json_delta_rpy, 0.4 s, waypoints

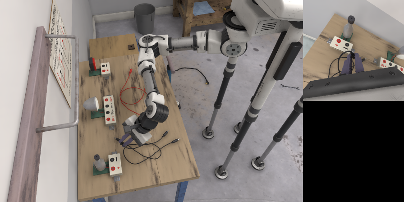R 762 260 102, 63 0 -77, 48 -78 40, 10. Camera 717 757 992, -9 -61 -79, -98 18 -2

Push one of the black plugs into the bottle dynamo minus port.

{"arm": {"position": {"x": 30.8, "y": 27.4, "z": -5.4}, "rotation": {"roll": 21.4, "pitch": -3.4, "yaw": -21.6}, "grip": 0.00}}
